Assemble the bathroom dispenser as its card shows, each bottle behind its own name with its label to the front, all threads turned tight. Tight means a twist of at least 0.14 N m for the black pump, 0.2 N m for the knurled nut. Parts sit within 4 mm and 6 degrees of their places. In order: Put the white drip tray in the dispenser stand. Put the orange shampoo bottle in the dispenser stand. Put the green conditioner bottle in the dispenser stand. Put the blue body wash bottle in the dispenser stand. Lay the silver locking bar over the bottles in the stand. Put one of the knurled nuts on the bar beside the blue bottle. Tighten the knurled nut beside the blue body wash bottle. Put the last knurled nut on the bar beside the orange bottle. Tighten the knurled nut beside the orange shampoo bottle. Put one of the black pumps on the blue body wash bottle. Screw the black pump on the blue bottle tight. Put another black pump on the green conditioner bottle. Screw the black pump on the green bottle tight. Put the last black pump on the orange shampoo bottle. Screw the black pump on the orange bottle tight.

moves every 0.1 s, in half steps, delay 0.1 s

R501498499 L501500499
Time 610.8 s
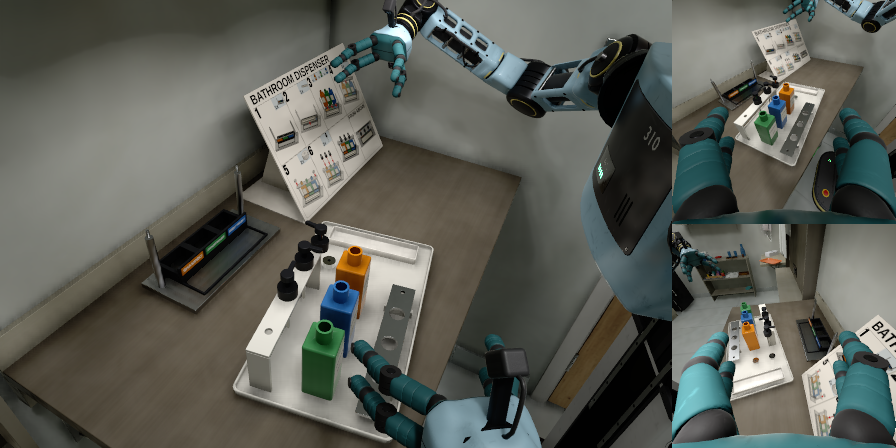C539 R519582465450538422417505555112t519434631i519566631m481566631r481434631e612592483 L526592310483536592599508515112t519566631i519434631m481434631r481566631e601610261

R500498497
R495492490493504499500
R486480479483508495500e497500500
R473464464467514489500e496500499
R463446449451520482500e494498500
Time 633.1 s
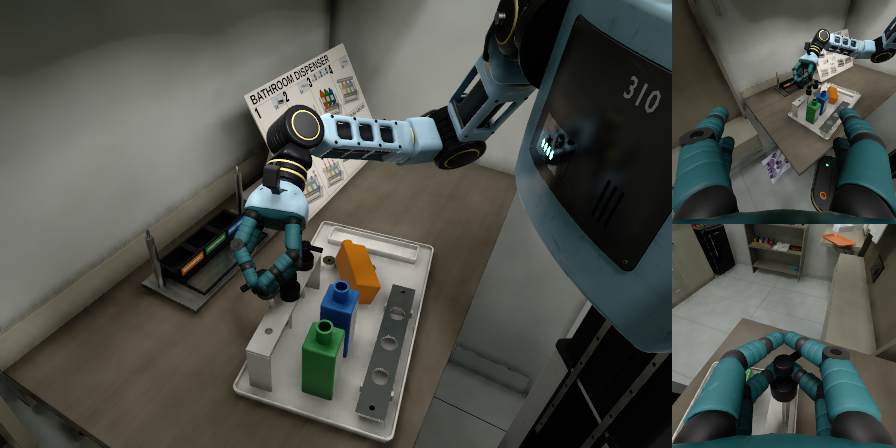C539 R481607351486551415401497515000t519493632i519507632m481507632r481492632e557594429 L510567260457536583590508543112t519566631i519434631m481434631r481566631e597585236

R503472503t500504498i500494497m500493497r500506497
R503472500m500494498r500506498
R503478500i500495499
hold
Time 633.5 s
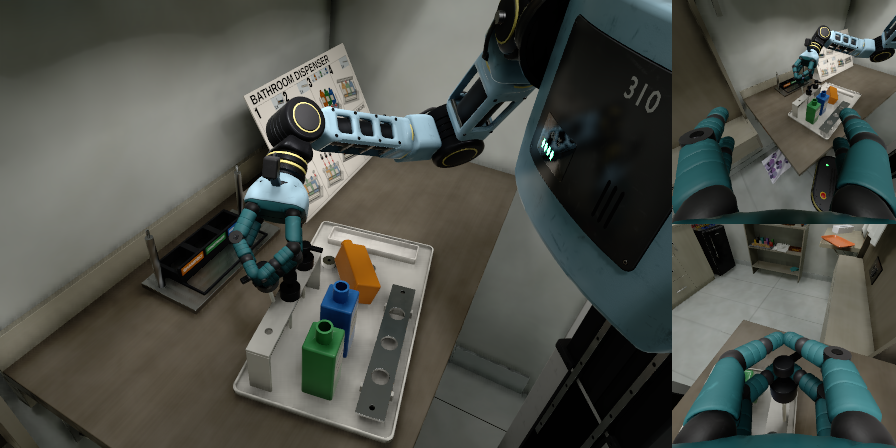C539 R481604351486551415401497515000t519494631i519506630m481506630r481493630e556593430 L510567260457536583590508543112t519566631i519434631m481434631r481566631e597585236

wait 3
Rt500503499m500495498
Rr500505498
hold
R503498500
Ri500496498
hold
Rm500496498
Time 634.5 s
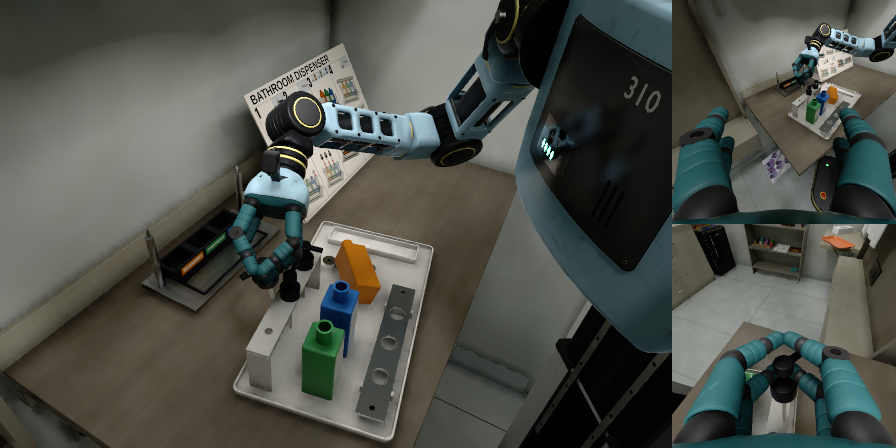C539 R481602351486551415401497515000t519494631i519506631m481506631r481493631e556593430 L510567260457536583590508543112t519566631i519434631m481434631r481566631e597585236

Rt500503499
hold
Rr500504498
R503500491
R502502480t500502498
R500504467i500496498
R500506459t500502499
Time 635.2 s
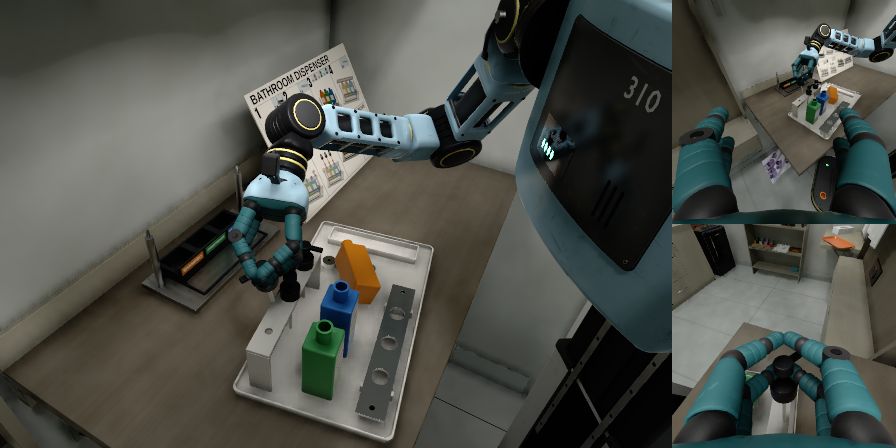C539 R481603349486551415401497515000t519494631i519506631m481506631r481493630e555594429 L510567261457536583590508543112t519566631i519434631m481434631r481566631e597585236

R498508455
R498508455
R500514465
R502516477
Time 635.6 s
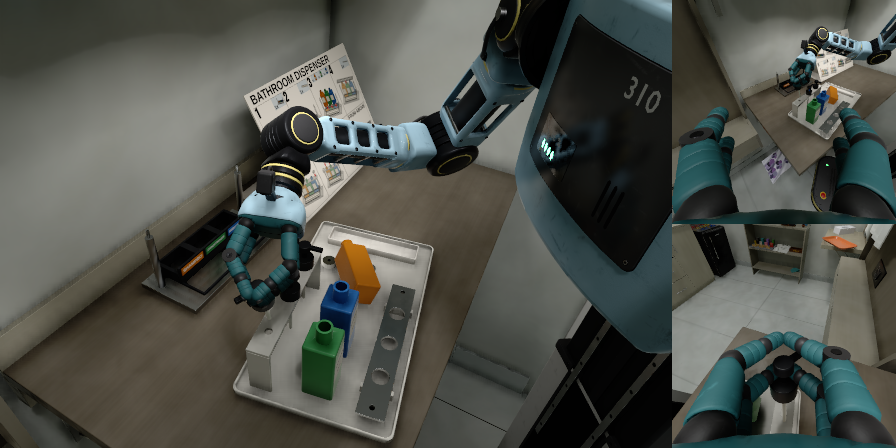C539 R480604341486551415401497515000t519493631i519506631m481506631r481493630e553595425 L510567260457536583590508543112t519566631i519434631m481434631r481566631e597585236

R502514489i500497498
hold
hold
hold
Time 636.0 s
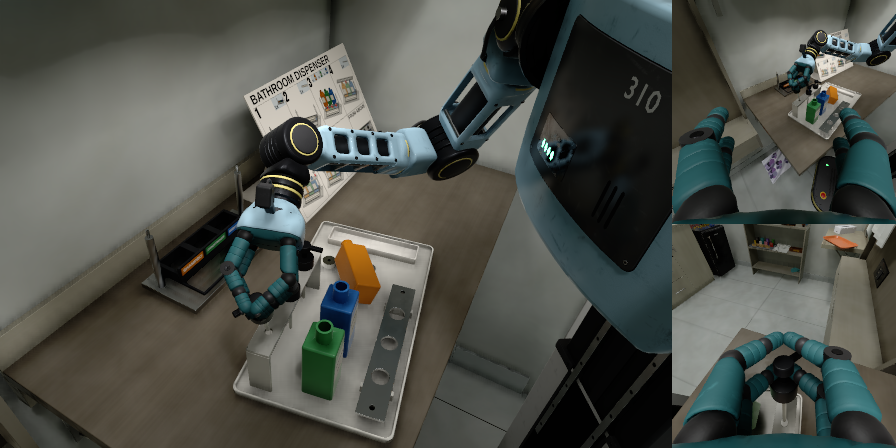C539 R480606339486551415401497515000t519493631i519506630m481506631r481493630e552596423 L510567260457536583590508543112t519566631i519434631m481434631r481566631e597585236

Rt500502499
hold
R503502503
R503506506
R505510507
R503512508
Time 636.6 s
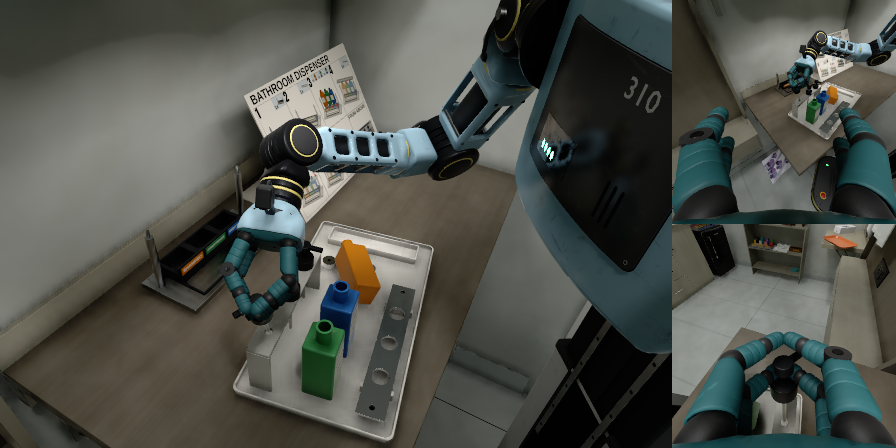C539 R480607339486551415401497515000t519494631i519507630m481506631r481493630e552596423 L510567260457536583590508543112t519566631i519434631m481434631r481566631e597585236

R502512507
R502512507m500497499
R502512507
R503514508
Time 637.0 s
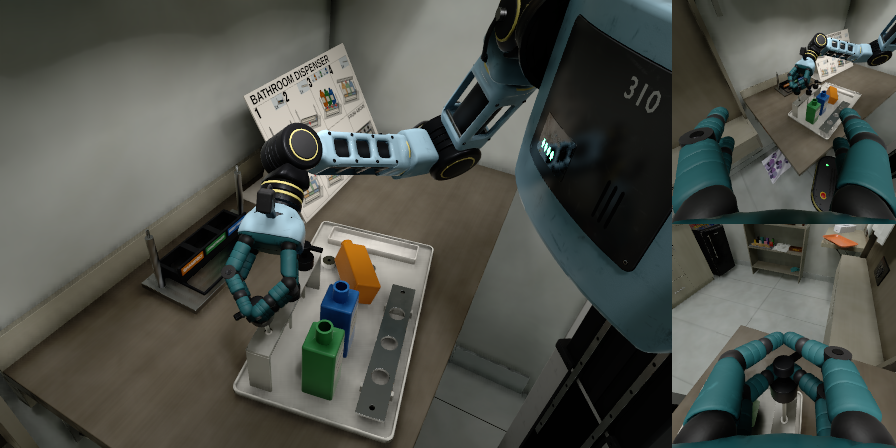C539 R480609340486551415401497515000t519494631i519507630m481506631r481493630e553596424 L510567260457536583590508543112t519566631i519434631m481434631r481566631e597585236

R505512510
R505512510m500496498r500503499
R503510511
R502508513
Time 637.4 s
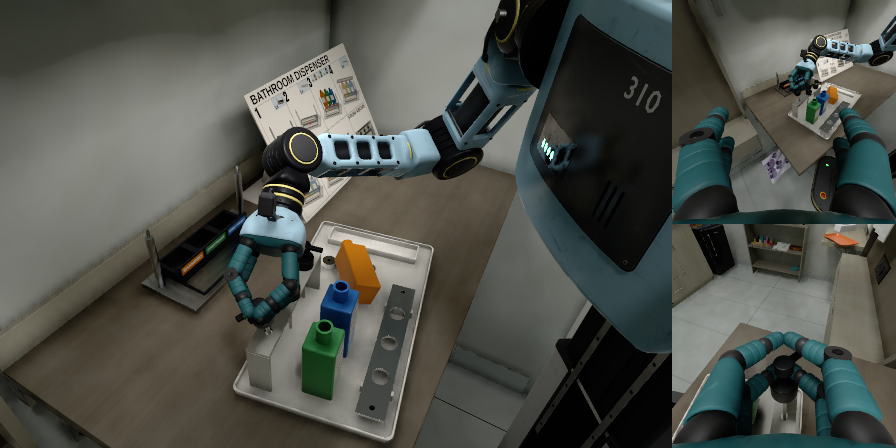C539 R480611341486551415401497515000t519494631i519507630m481506631r481493630e554596424 L510567260457536583590508543112t519566631i519434631m481434631r481566631e597585236

R503506514
R503506514r500504498
R503506514
R503504514
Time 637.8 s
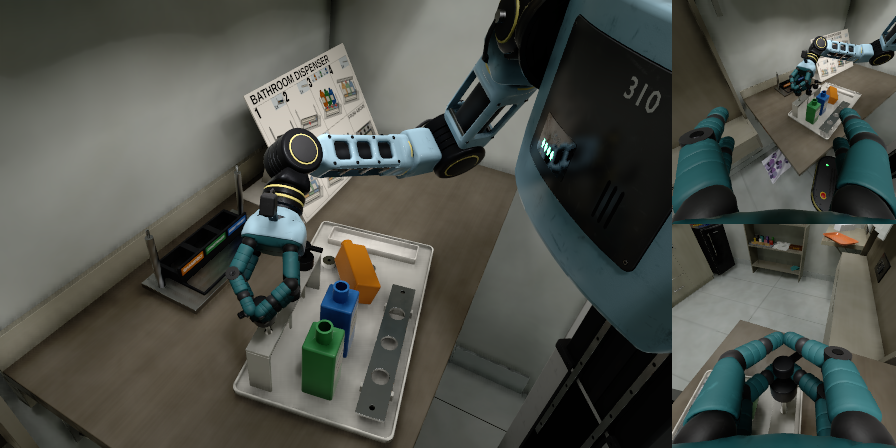C539 R481613343486551415401497515000t519494631i519507630m481506630r481493631e555596425 L510567260457536583590508543112t519566631i519434631m481434631r481566631e597585236

R503504517
R503504517m500497499
R503506517
R502504515r500503499
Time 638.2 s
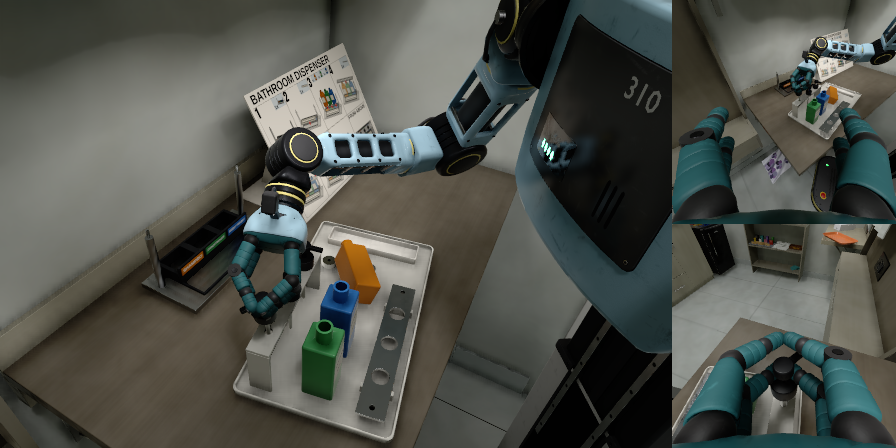C539 R481613346486551415401497515000t519494631i519507630m481506630r481493630e556595426 L510567260457536583590508543112t519566631i519434631m481434631r481566631e597585236

R502504515
R505504515m500497498
R505506515
R505506515
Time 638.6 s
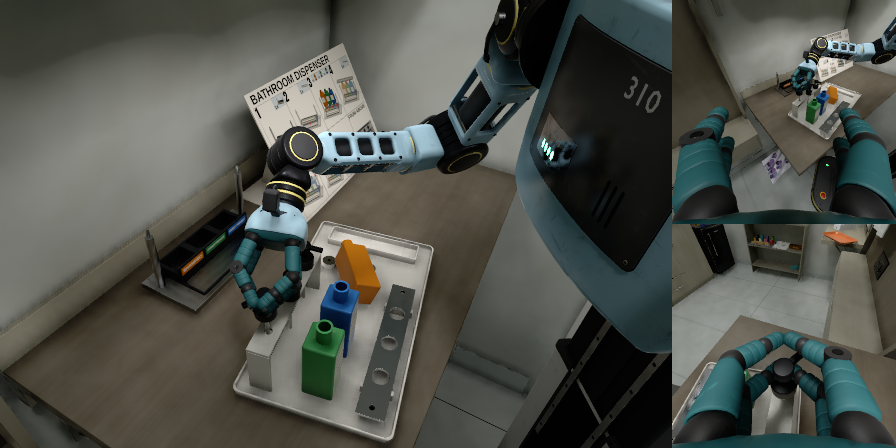C539 R481614348486551415401497515000t519494631i519507630m481506630r481493630e557595427 L510567260457536583590508543112t519566631i519434631m481434631r481566631e597585236

R503508514
R503510511
R502512510
R503512508
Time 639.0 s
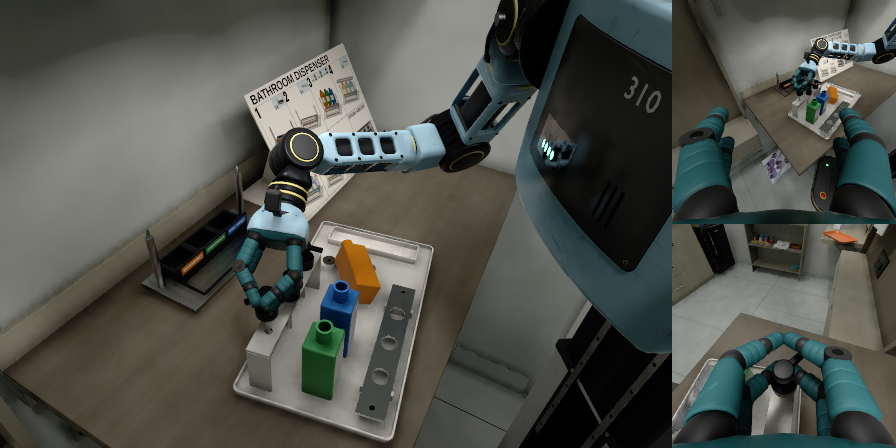C539 R481616350486551415401497515000t519494631i519507630m481506630r481493630e558595428 L510567260457536583590508543112t519566631i519434631m481434631r481566631e597585236

R502512507
R503514506
R502514504
R503516503m500496499
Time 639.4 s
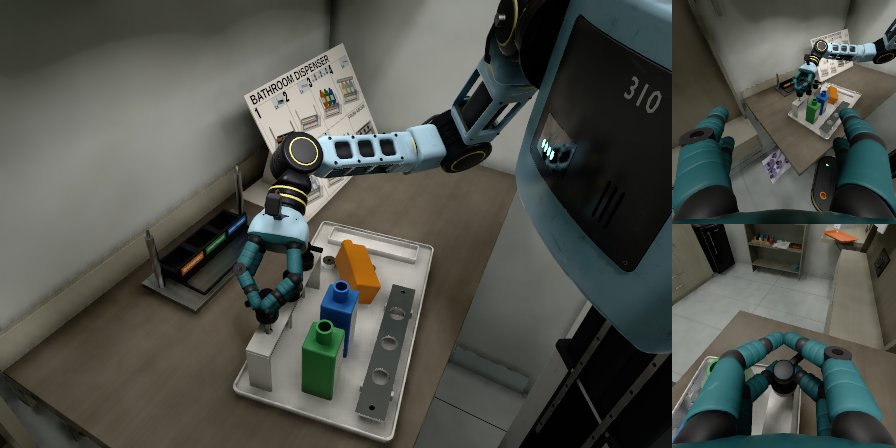C539 R481618350486550415401497515000t519494631i519507630m481507630r481493630e559595428 L510567260457536583590508543112t519566631i519434631m481434631r481566631e597585236

R503514503i500497499
R503514503
R503514503
R503514503r500504498
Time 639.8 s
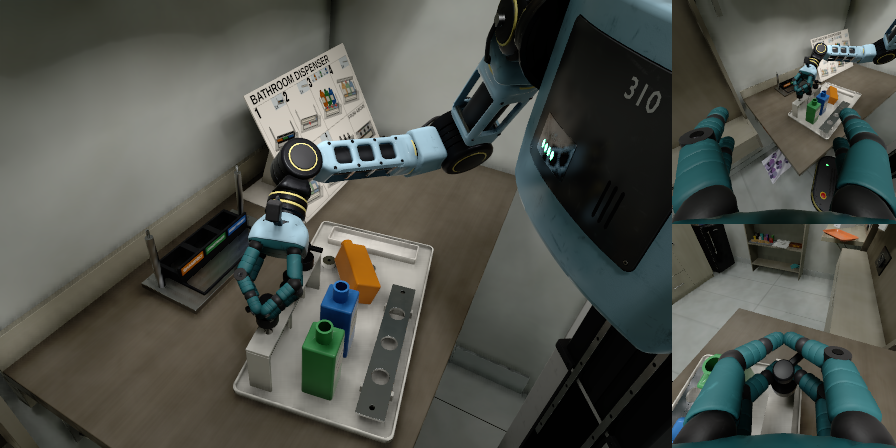C539 R481621350486550415401497515000t519494631i519507630m481506631r481493631e559595427 L510567260457536583590508543112t519566631i519434631m481434631r481566631e597585236

R503514503
R503514503
R503514503
R503514503
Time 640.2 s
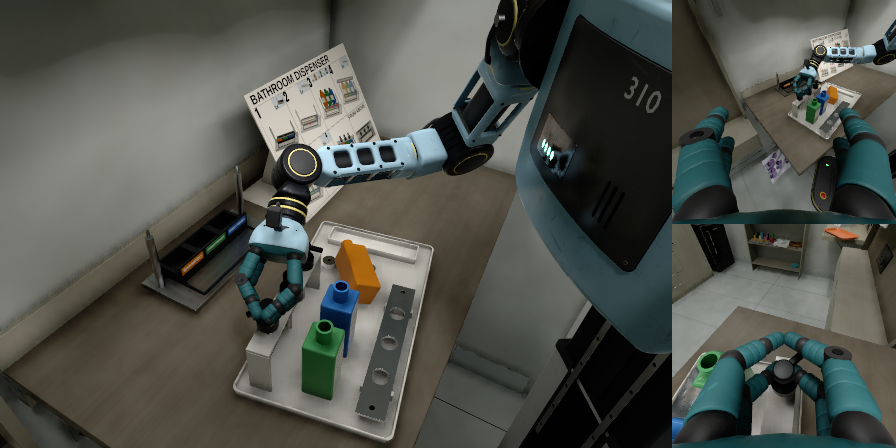C539 R481623350486551415401497515000t519494631i519507630m481506631r481493630e560595427 L510567260457536583590508543112t519566631i519434631m481434631r481566631e597585236

R503514503
R503514503
R501512501
R500508503m500496498
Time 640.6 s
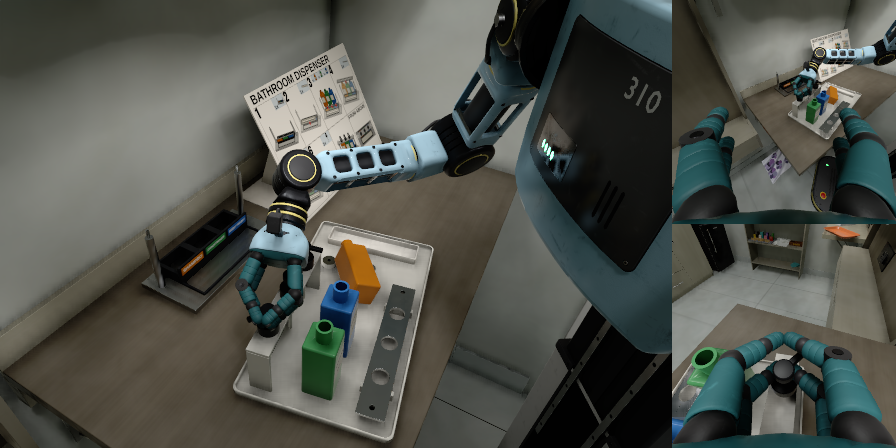C539 R481626350486551415401497515000t519494631i519507630m481506631r481493630e560596426 L510567260457536583590508543112t519566631i519434631m481434631r481566631e597585236

hold
hold
R503502503
hold
hold
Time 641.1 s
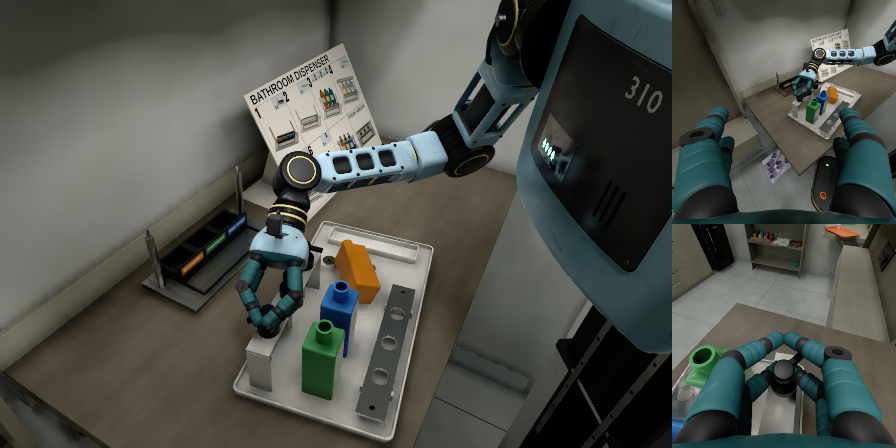C539 R481626350486551415401497515000t519494631i519507630m481506630r481493630e560596426 L510567260457536583590508543112t519566631i519434631m481434631r481566631e597585236

R501500501t500500499i500498499m500497499r500503499
R501496501t500494500i500505500m500504500r500496500
Rt500487501i500513501m500513501r500488501
Rt500485501i500515501m500516501r500485501
Rm500515501r500486501
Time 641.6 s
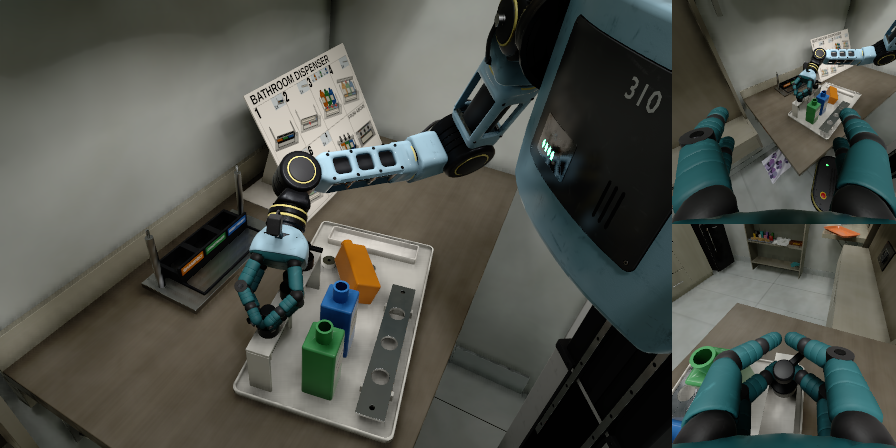C539 R481626350486551415401497515007t519488631i519511631m481509630r481490630e560596426 L510567260457536583590508543112t519566631i519434631m481434631r481566631e597585236

Rt500496500m500507500r500492500
Ri500502500r500497500
Rr500501500
R503496508m500499500r500501500
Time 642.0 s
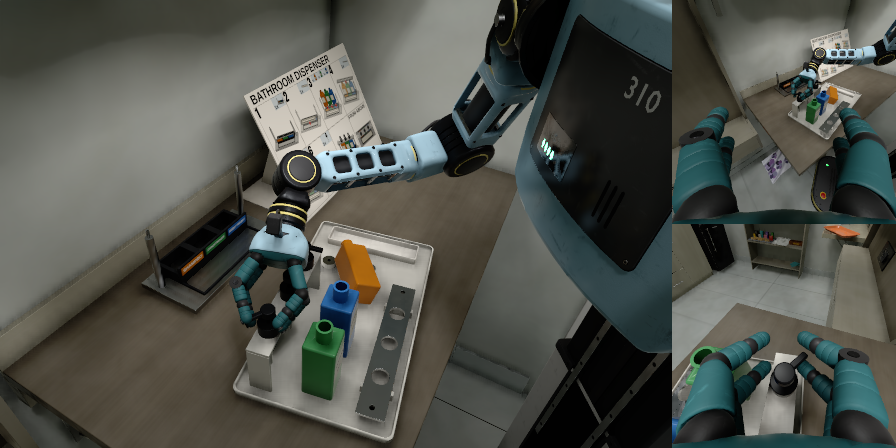C539 R481626350486551415401497515028t519478631i519522631m481522631r481477631e560596426 L510567260457536583590508543112t519566631i519434631m481434631r481566631e597585236

R503488517t500501500i500499500r500501500
R508478535501502499500t500505500i500494500m500495500r500505500
R512466555504506498500t500505500m500495500
R519454577511518494500t500504500m500495500r500505500
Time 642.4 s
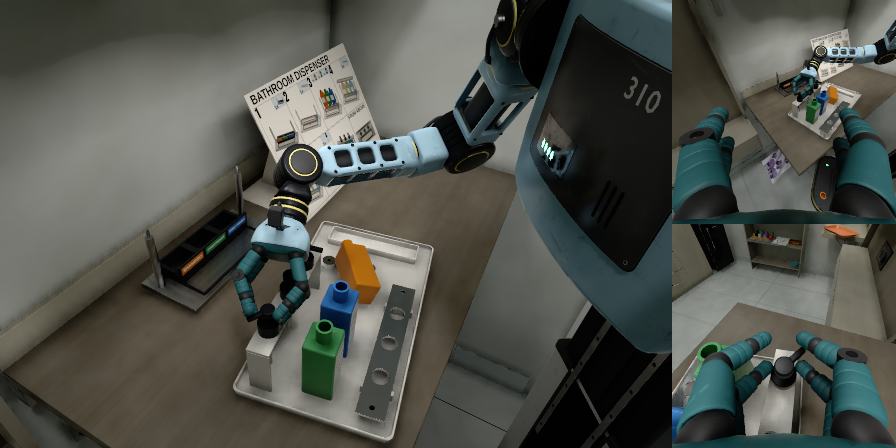C539 R482624354485551415401497515022t519481631i519519631m481520631r481480631e561595428 L510567260457536583590508543112t519566631i519434631m481434631r481566631e597585236

R525444597524534489500t500504499i500494499m500495499r500505499e559454563
R531442611532552483500t500501500i500499500m500499500r500501500e575444564
R530452621536564482500e581444554
R526470625535572480500
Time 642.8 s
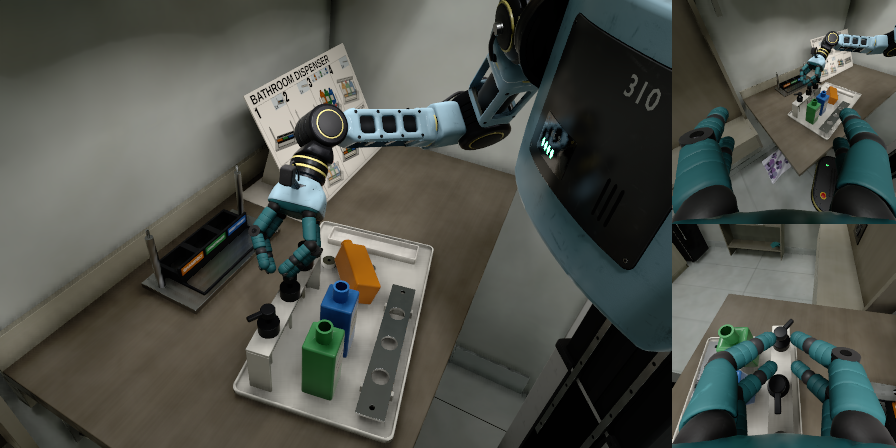C539 R485615370473563427406500535014t519484631i519515631m481516631r481484631e569588437 L510567261457536583590508543112t519566631i519434631m481434631r481566631e597585236

R522492627535576480500
R523516628530580479500i500501500
R527538626528582479500
R539558620523580478500
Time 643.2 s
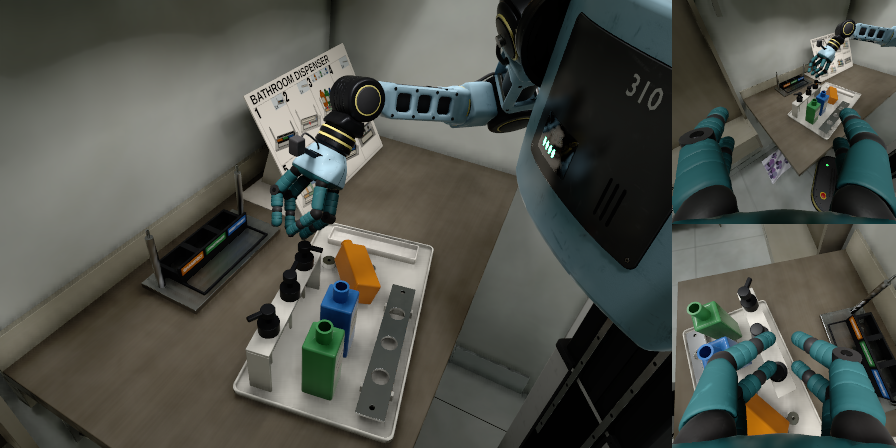C539 R488615391456578455429500570016t519484631i519516631m481516631r481484631e582582441 L510567261457536583590508543112t519566631i519434631m481434631r481566631e597585236

R554574610519578477500
R572580599515576473500
R591580587511574467500
R605576575508572461500
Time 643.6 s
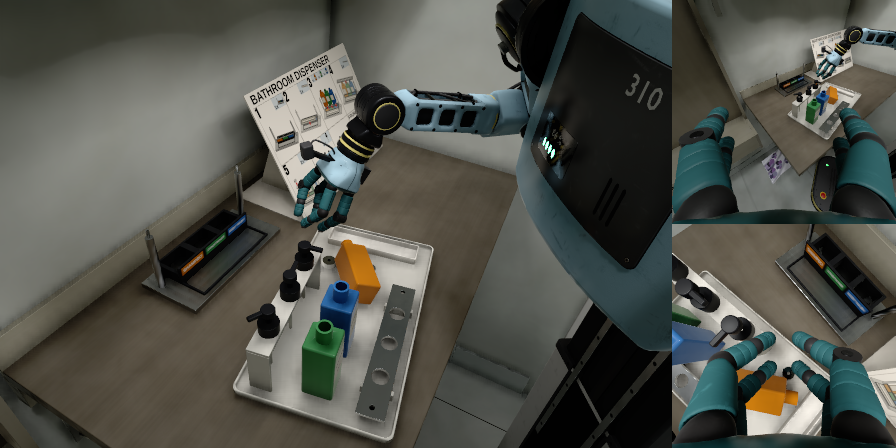C539 R497627409454587483465500594016t519484631i519516631m481516631r481484631e595581435 L510567261457536583590508543112t519566631i519434631m481434631r481566631e597585236

R614572568505568456500
R621562555502564453500
R627550539501560452500e544488459
R625536521500554453500e538486465
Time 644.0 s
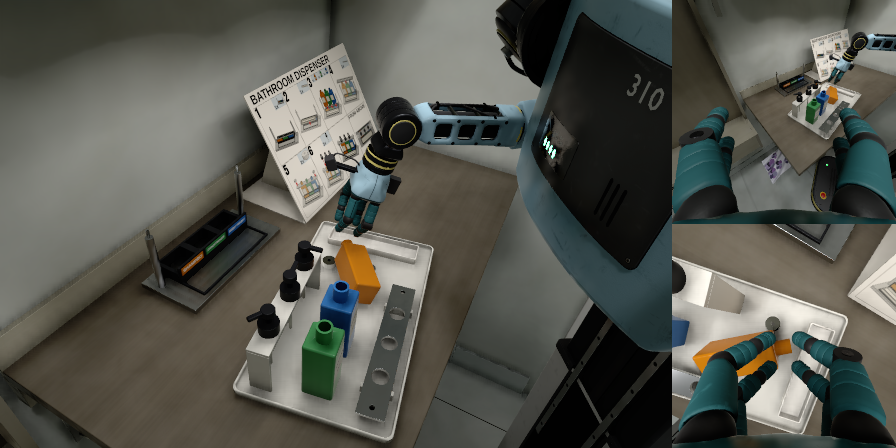C539 R515638420473596498502502600016t519484631i519516631m481516631r481484631e606580426 L510567261457536583590508543112t519566631i519434631m481434631r481566631e597585236

R613526504498544458500
R588526497497534465500
R555530494495524473500
R530528495495514482500
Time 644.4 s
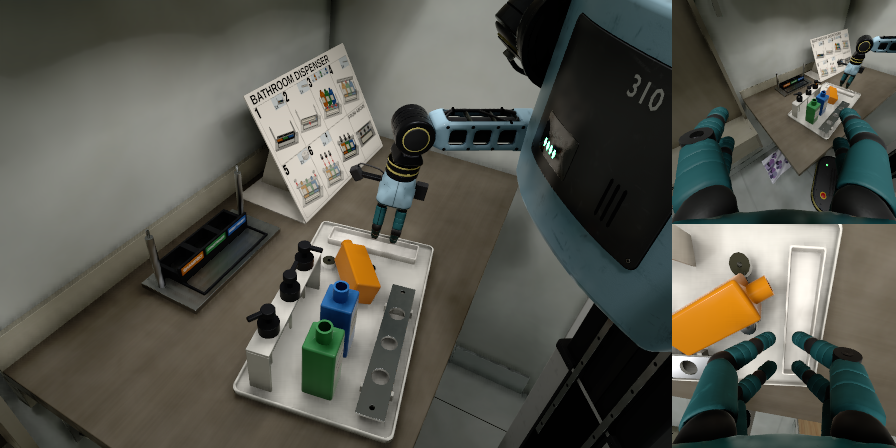C539 R533643421494600501526500597016t519484631i519516631m481516631r481484631e612578420 L510567261457536583590508543112t519566631i519434631m481434631r481566631e597585236

R511520497
hold
hold
hold
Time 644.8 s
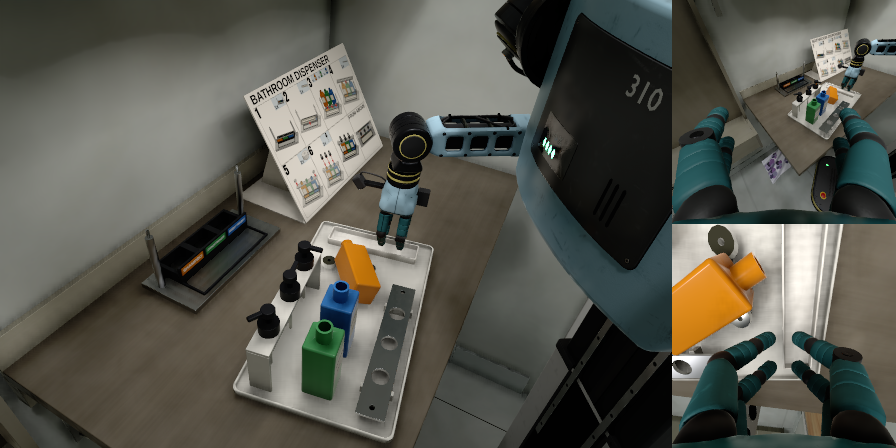C539 R535646420500600500530501595016t519484631i519516631m481516631r481484631e611580419 L510567261457536583590508543112t519566631i519434631m481434631r481566631e597585236

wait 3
R499500501
hold
R499502501
hold
R499500501
hold
hold
R500510500
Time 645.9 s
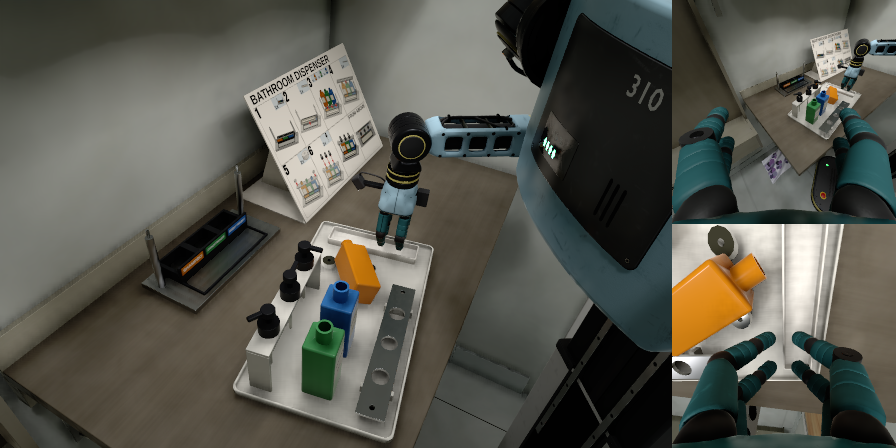C539 R535646421500600500530500595016t519484631i519516631m481516631r481484631e611580419 L510567261457536583590508543112t519566631i519434631m481434631r481566631e597585236

R500524500
R500538500501502499500
R500546500
R499544499
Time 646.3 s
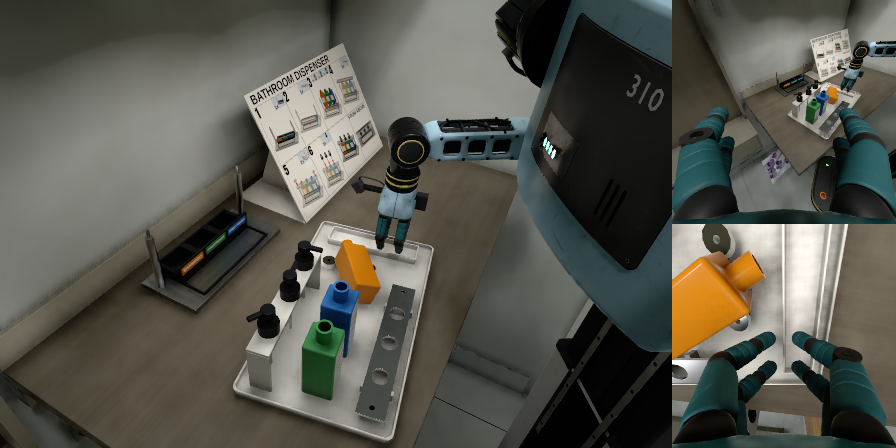C539 R535649420500600500530500595016t519484631i519516631m481516631r481484631e610581419 L510567261457536583590508543112t519566631i519434631m481434631r481566631e597585236

R499538499501500501500
R500524500
hold
R500504500
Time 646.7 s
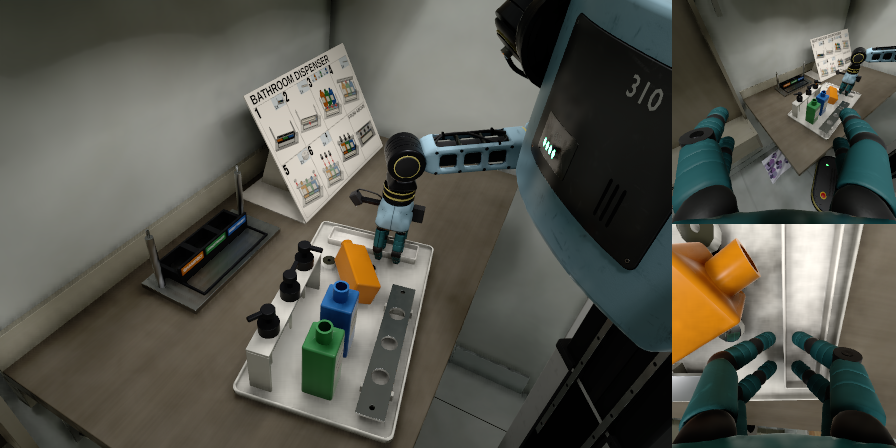C539 R535655420500600500530500595016t519484631i519516631m481516631r481484631e609582417 L510567261457536583590508543112t519566631i519434631m481434631r481566631e597585236

Rt500505500i500495500m500495500r500505500
hold
Rt500505500i500495500m500495500r500505500
Rt500505500i500495500m500495500r500505500
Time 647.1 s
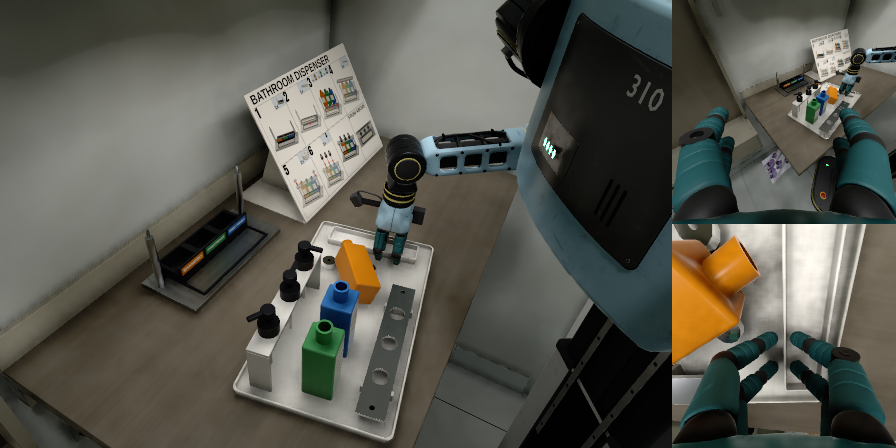C539 R535656420500600501530499595010t519487631i519513631m481513631r481487631e609582417 L510567261457536583590508543112t519566631i519434631m481434631r481566631e597585236

Rt500505500i500495500m500495500r500505500
Rt500505500i500495500m500495500r500505500
Rt500503500i500495500m500495500r500505500
Rt500507496i500490495m500490495r500509495
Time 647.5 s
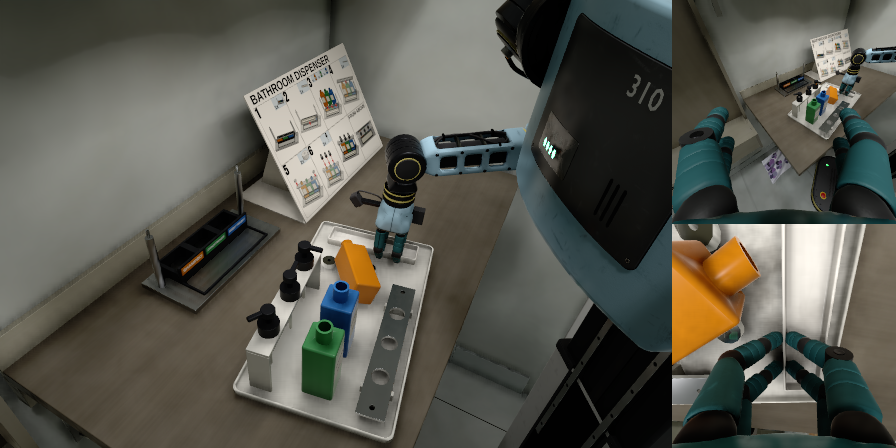C539 R535656420500600501530499595000t519492632i519509632m481509632r481492631e609582417 L510567261457536583590508543112t519566631i519434631m481434631r481566631e597585236

Rt500519488i500472482m500473482r500527482
Rt500529479i500460466m500460466r500539466
Rt500530478i500459463m500459463r500541463
Rr500540464
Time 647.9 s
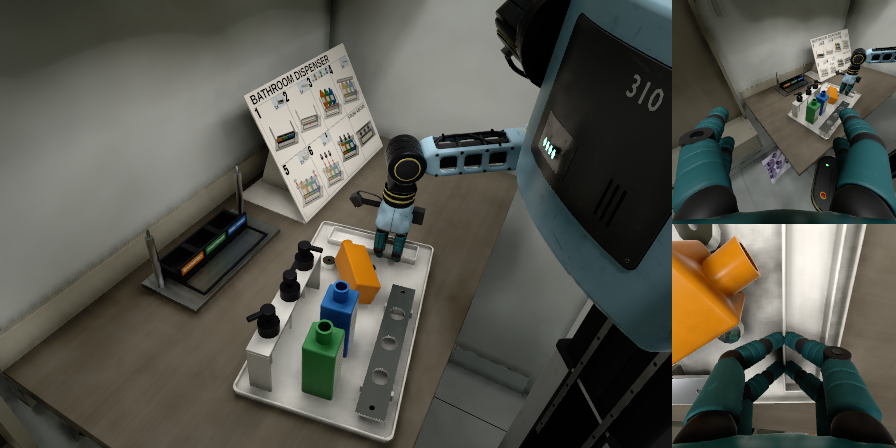C539 R535656420500600501530499595000t519494630i519506630m481506630r481494630e609582417 L510567261457536583590508543112t519566631i519434631m481434631r481566631e597585236

hold
R500494503
R500480503e502492510
R496458504500496500500
R488434508500488500500
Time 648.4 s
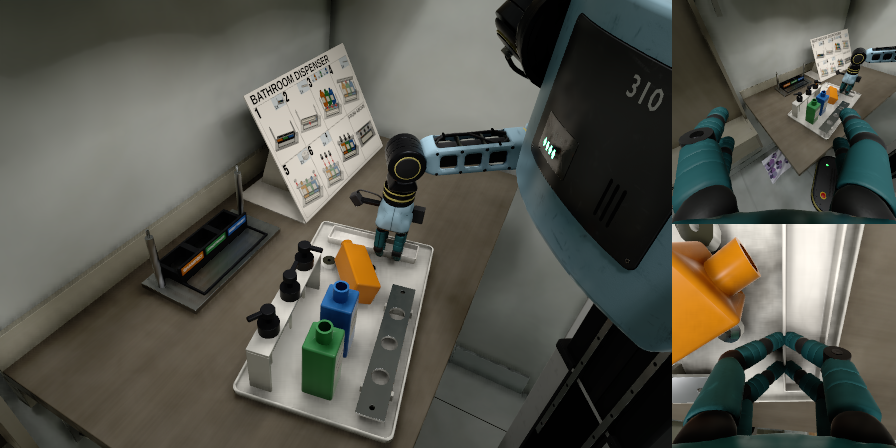C539 R535655420500600501530499595000t519494630i519506630m481506630r481494630e609582418 L510567261457536583590508543112t519566631i519434631m481434631r481566631e597585236

R464424516499474499500
R424428523499456499500
R388440521499440499500
R362456508500426500500e358526592
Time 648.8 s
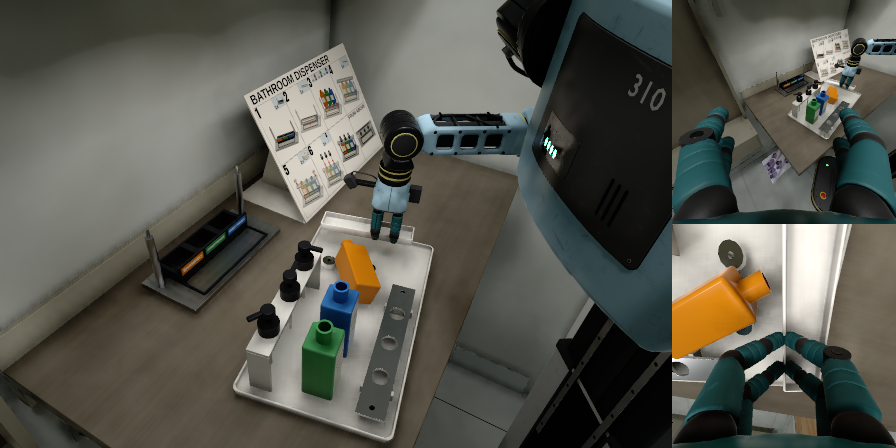C539 R530644422500600500519500598000t519495630i519506630m481506630r481494630e605582424 L510567260457536583590508543112t519566631i519434631m481434631r481566631e597585236

R349466499500418500500e341516587
R347472494500414500500
R345474493500412500500
R347474492499410501500
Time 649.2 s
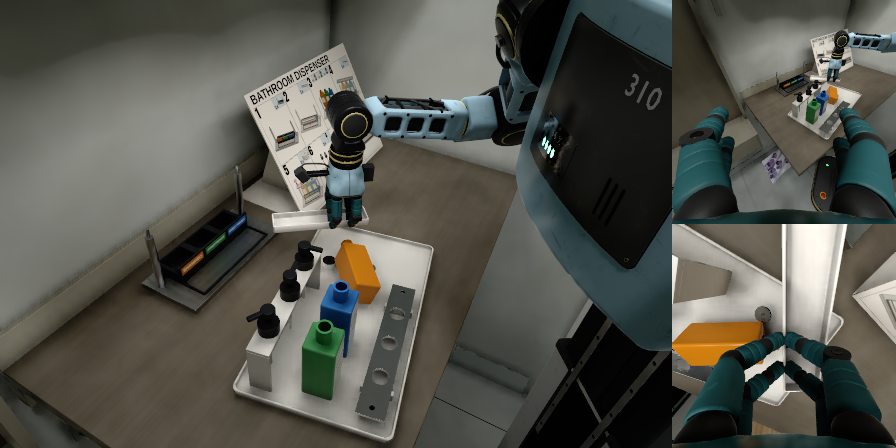C539 R506638423501600500475500597000t519495630i519506630m481506630r481494630e581585438 L510567261457536583590508543112t519566631i519434631m481434631r481566631e597585236

R347476492499412501500t500528480
R347482492497416503500
R358494491497428503500
R377510492499440504500
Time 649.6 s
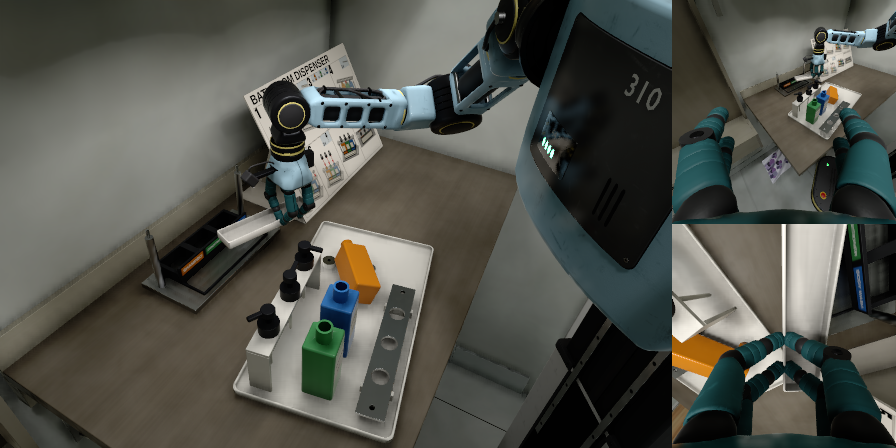C539 R481635421502600500432501573000t519495630i519506630m481506630r481494630e554584441 L510567261457536583590508543112t519566631i519434631m481434631r481566631e597585236

R409524492499456504500
R446534494500470503500
R477532495500482503500
R494524497
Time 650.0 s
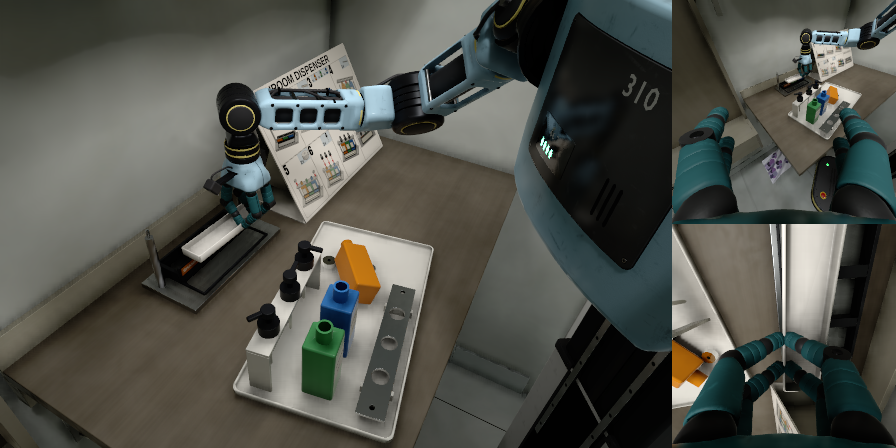C539 R464637420501600500414501551000t519495630i519506630m481506630r481494630e539583436 L510567261457536583590508543112t519566631i519434631m481434631r481566631e597585236

hold
R501504499
hold
hold
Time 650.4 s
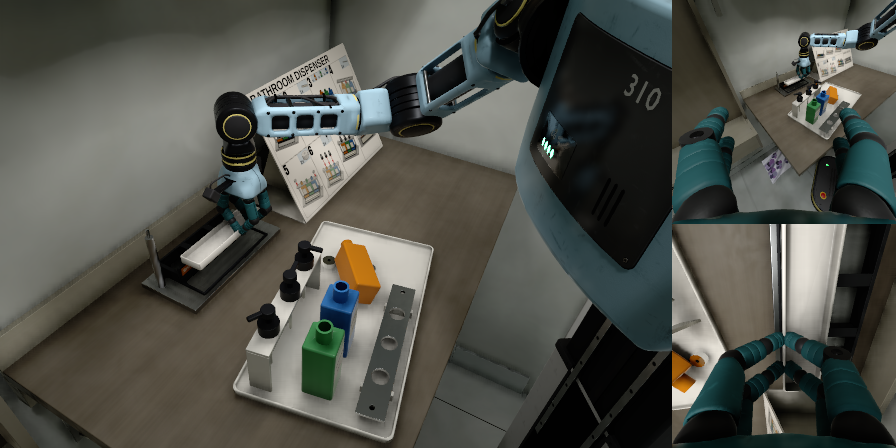C539 R463640420500600500412500547000t519495630i519506630m481506630r481494630e538583435 L510567261457536583590508543112t519566631i519434631m481434631r481566631e597585236

hold
hold
R503498500
R504498498
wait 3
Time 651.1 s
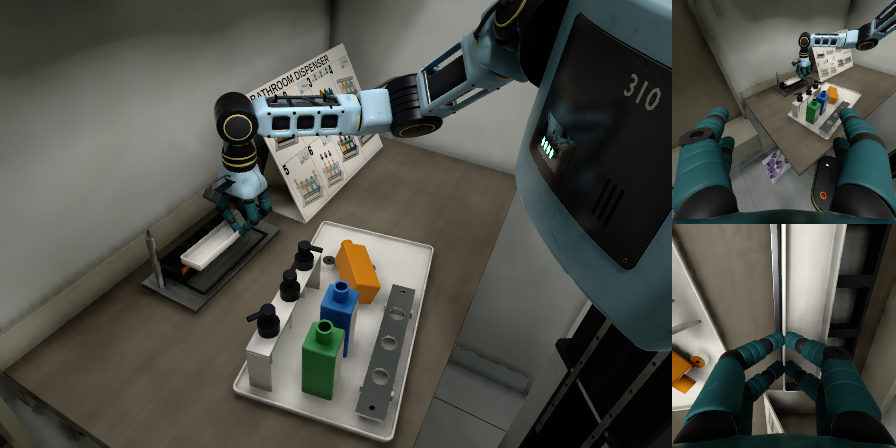C539 R463640420500600500412500548000t519495630i519506630m481506630r481494630e538583435 L510567261457536583590508543112t519566631i519434631m481434631r481566631e597585236

hold
R504498501500500503500
R504500501502500504500
R504504501
R504508501
R501512501
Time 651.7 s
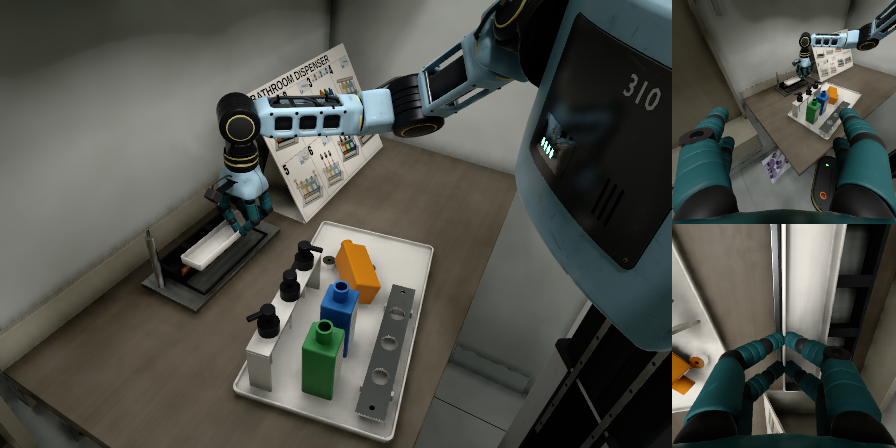C539 R463640420499600501412499547000t519495630i519506630m481506630r481494630e539583435 L510567261457536583590508543112t519566631i519434631m481434631r481566631e597585236

R501512501
R501514501t500528481i500459462m500459462
R501514501
R503514500
